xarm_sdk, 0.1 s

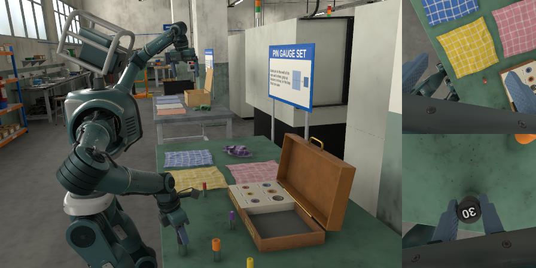R 275 -307 59, 24 10 -97, 34 -94 -1, 29. L 381 325 524, 12 17 -98, 82 -57 0, 110. Base. Camera 225 -1194 634, 14 96 -26, 99 -15 -5
right.set_servo_cartesian([275.2, -307.3, 59.3, -179.7, -15.2, 20.1])
right.set_gripper_position(227)
left.set_servo_cartesian([381.3, 325.5, 523.8, 179.9, -12.2, 55.0])
left.set_gripper_position(850)
base.move(0.0, 0.0, 0.0)

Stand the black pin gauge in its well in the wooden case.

right.set_servo_cartesian([278.7, -306.5, 78.3, -179.7, -15.3, 20.1])
right.set_gripper_position(0)
left.set_servo_cartesian([381.0, 325.6, 523.9, 179.9, -12.2, 55.1])
base.move(-0.2, 0.0, 0.0)
